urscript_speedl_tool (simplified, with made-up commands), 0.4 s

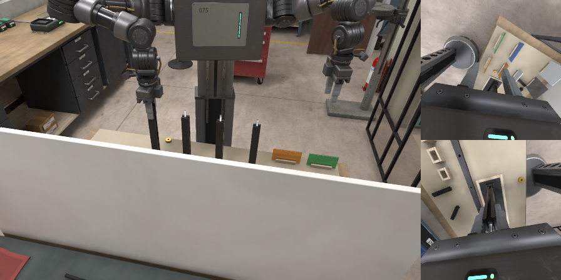R -202 611 929, 0 100 0, 20 0 98, 20. L 431 539 955, 0 100 0, 4 0 -100, 50. Base. Camera 1722, 1 62 79, 100 -1 0

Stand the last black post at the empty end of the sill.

right: speedl(in_tool([-0.002, 0.000, 0.068, 0.00, 0.00, 0.00]), a=5)
right: rq_move(255)
left: speedl(in_tool([0.000, 0.000, 0.000, 0.00, 0.00, 0.00]), a=5)
left: rq_move(138)
set_base([0.000, 0.000, 0.000])
